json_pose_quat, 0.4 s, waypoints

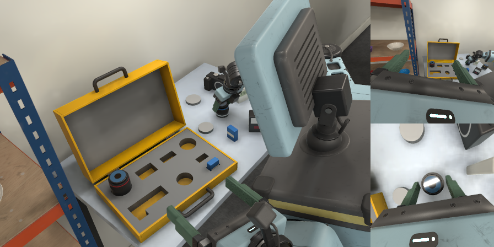R 505 -445 51, 39 -16 -91, -38 -92 0, 65. L 178 299 488, 91 -40 -9, -41 -90 -17, 110. Base. Camera -10 612 961, 42 -63 -65, -87 -49 -8
{"right": {"position": [0.505, -0.445, 0.051], "rotation": [0.040, 0.958, -0.190, 0.209], "gripper": 0.065}, "left": {"position": [0.178, 0.299, 0.488], "rotation": [0.081, 0.708, -0.212, 0.669], "gripper": 0.110}, "base": [0.000, 0.000, 0.000]}

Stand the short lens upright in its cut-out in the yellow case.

{"right": {"position": [0.506, -0.445, 0.046], "rotation": [0.040, 0.958, -0.189, 0.210]}, "left": {"position": [0.177, 0.299, 0.488]}}
